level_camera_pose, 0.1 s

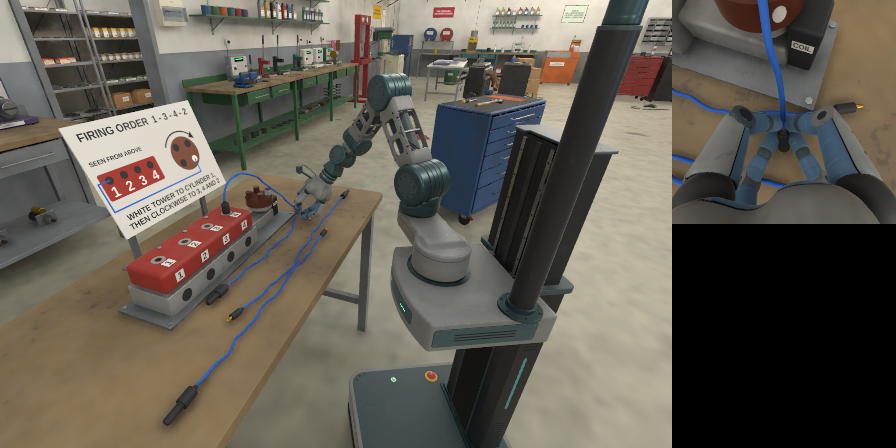R -125 578 1126, -57 82 3, 61 40 68, 15, tips 0 -14 155, 13 0 155, 0 20 158, -22 0 158. Base. Camera 617, 0 49 87, 100 0 0
R469644531443582503561540568015t500500500i500500500m500500500r500500500 B500500500

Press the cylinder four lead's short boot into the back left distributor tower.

R469640531443582502561541567000t500509496i486500493m500479489r522500489
